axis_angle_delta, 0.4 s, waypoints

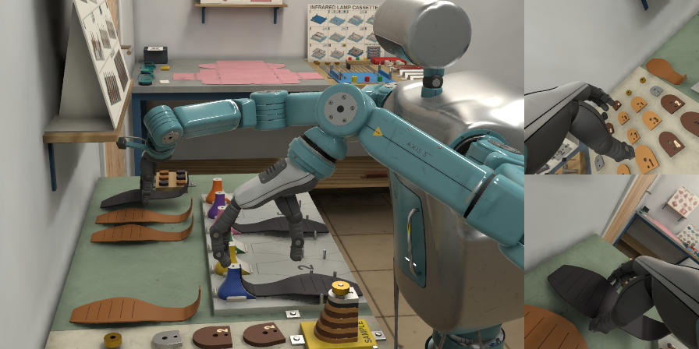R 686 -345 33, 16 0 -99, 2 -100 1, 68, tips 15 1 125, 24 88 126, 7 80 125. L 496 382 207, 0 0 -100, -100 -1 0, 80, tips 15 1 124, 24 -94 125, 6 -94 125. Base. Camera 597 1209 602, -12 -94 -32, -99 12 2

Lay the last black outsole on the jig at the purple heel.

right position: -2.3 0.7 4.1; rotation: 0.00 0.00 1.00 22.8; gripper: 5.2; thumb: 0.0 0.3 0.0; index: 0.0 -0.1 0.0; middle: 0.0 -0.4 -0.1
left position: 0.0 0.0 0.0; gripper: 8.0; thumb: 0.0 0.0 0.0; index: 0.0 0.0 0.0; middle: 0.0 0.0 0.0
base: 0.0 0.0 0.0
